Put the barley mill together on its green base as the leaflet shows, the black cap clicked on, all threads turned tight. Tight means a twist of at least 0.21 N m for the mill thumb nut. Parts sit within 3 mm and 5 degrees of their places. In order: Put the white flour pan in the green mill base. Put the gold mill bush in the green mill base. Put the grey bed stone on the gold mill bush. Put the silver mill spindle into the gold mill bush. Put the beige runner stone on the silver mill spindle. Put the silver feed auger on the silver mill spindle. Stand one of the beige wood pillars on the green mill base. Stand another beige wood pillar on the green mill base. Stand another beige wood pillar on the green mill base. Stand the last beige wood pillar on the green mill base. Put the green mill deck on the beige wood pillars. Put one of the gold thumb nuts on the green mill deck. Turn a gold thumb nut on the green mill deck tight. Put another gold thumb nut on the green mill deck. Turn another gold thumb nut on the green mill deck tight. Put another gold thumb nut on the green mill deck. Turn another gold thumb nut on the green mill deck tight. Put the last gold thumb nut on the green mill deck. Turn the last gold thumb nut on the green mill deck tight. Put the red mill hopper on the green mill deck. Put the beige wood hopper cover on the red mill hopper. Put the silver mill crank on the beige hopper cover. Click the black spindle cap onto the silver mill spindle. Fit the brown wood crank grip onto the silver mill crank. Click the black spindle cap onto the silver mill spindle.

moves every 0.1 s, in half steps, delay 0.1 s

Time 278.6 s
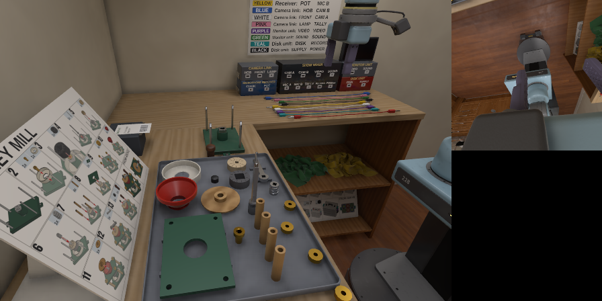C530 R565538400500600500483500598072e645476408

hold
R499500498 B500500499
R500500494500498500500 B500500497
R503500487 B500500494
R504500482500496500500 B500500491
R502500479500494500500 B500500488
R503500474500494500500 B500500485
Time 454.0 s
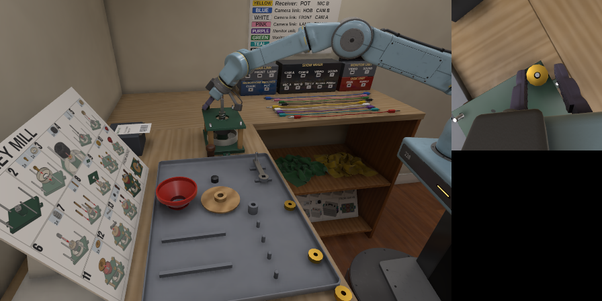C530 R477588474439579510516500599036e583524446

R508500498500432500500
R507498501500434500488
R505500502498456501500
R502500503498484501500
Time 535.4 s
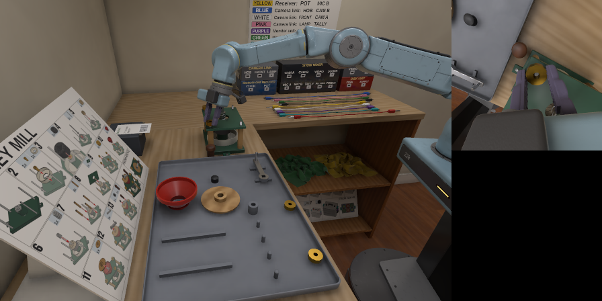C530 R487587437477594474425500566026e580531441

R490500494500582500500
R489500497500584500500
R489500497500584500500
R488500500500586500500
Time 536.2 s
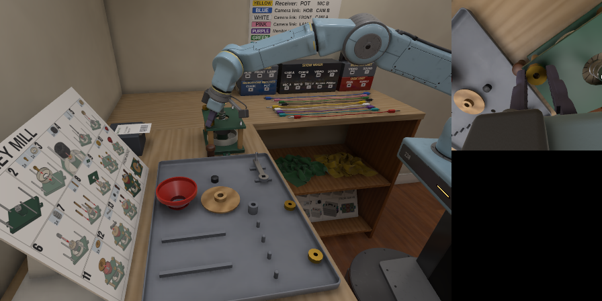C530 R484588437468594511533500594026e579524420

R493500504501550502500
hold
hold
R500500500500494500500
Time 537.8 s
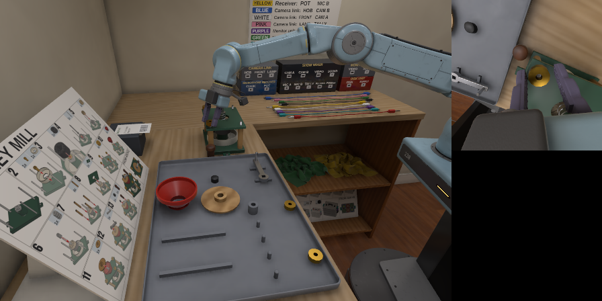C530 R487588437476594474427500569035e580530441

hold
R498500497499514498500
R494500494499544498500e505464477
R492500493500568500496e509442458
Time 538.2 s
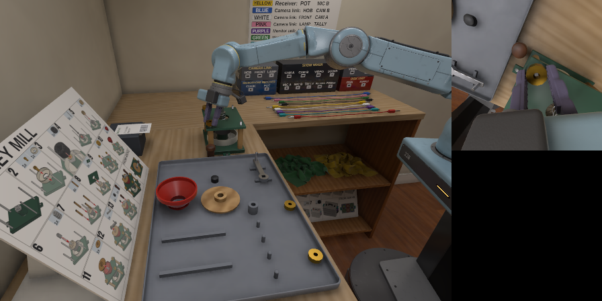C530 R487588437476594474427500568026e580531441

R491500496500582500500e509448450
R489500497500586500500
R490500499500584500500
R489500501500586500500
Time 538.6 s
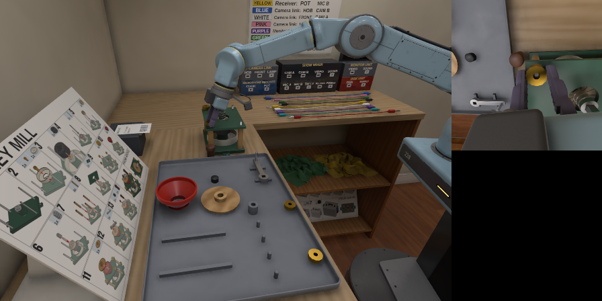C530 R485588437466594491475500597026e581521432

R490500503500588500500
R490500506500590500500
R490500508500588500500
R492500507501572502511
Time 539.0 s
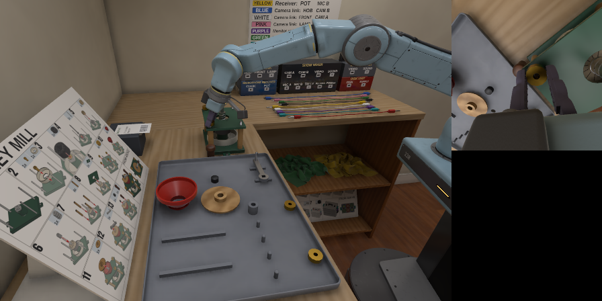C530 R483588437468594513538500593025e579525419

R495500503501538502500
hold
hold
R501500497500482500500
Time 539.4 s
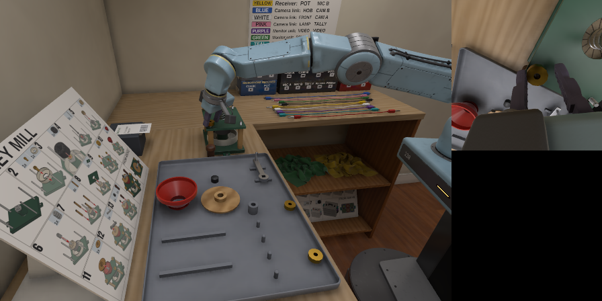C530 R482588438474594523566500575037e576533417

R502500492500444500500
R508498489500418500500
R510498490498410501500
R512500493498412501500
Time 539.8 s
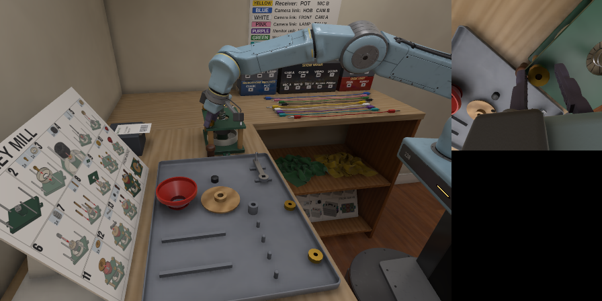C530 R483588437468594512535500594037e579525419

R512500498500412500500
R512498500500416500500
R510500501500418500500
R509500504498418501500
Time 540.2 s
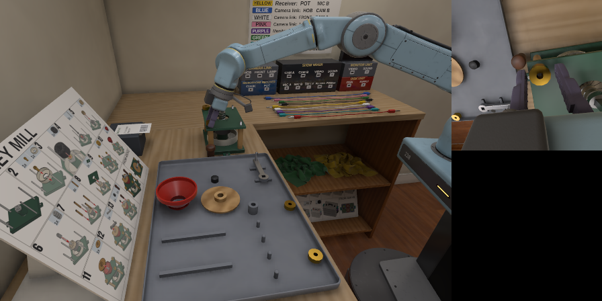C530 R486588436467594490471500596037e581521431

R508500507498420501487e491558550
R507500508500442500500e491554537
R502502508500476500500
hold
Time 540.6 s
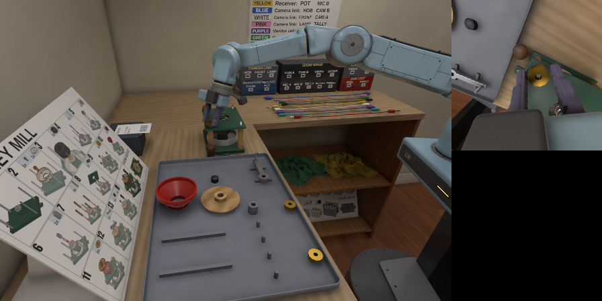C530 R487588437477594474426500567027e580531441

R501500497500502500500
R497500495500524500496e505474488
R494500494500556500500e508448468
R490500494500576500500e509446454
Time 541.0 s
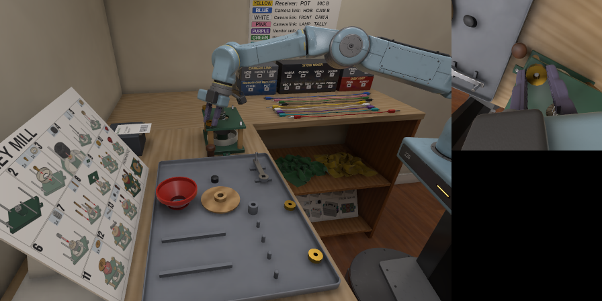C530 R487588437475594475429500570026e580530441

R489500497500584500500
R489500497500586500500
R490500499500584500500
R489500501500586500500
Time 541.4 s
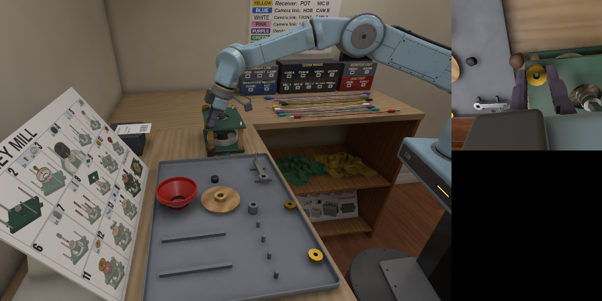C530 R485588437466594493481500598026e581521430

R490500503500588500500
R490500506500590500500
R490500508498586501500
R494500506501560502500
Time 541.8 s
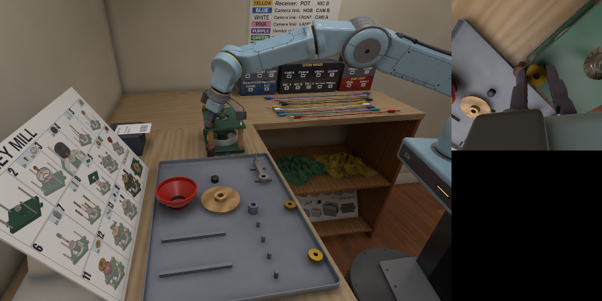C530 R483588438469594515543500590026e578526419

R497500502501526502500
hold
hold
hold
